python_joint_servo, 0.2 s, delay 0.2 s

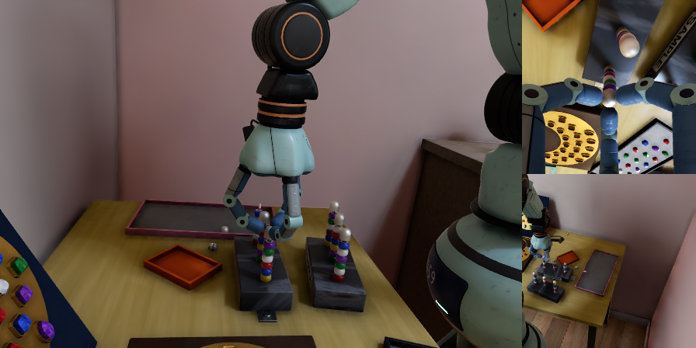R joints -19 16 124 -6 33 -156, 355 127 925, 0 -1 -100, -100 0 0, 16, tips 0 -16 133, 14 8 133, -14 8 133. Torso joints 271. Base. Camera 344 601 1150, 6 -95 -29, -99 -9 9
arm.servo_j([-0.336, 0.274, 2.158, -0.098, 0.583, -2.723])
arm.gripper.move(0.016)
arm.move_thumb(0.000, -0.016, 0.133)
arm.move_index(0.014, 0.008, 0.133)
arm.move_middle(-0.014, 0.008, 0.133)
torso.move(0.271)
base.move(0.000, 0.000, 0.000)

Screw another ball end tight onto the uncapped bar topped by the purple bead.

arm.servo_j([-0.336, 0.279, 2.161, -0.102, 0.573, -2.925])
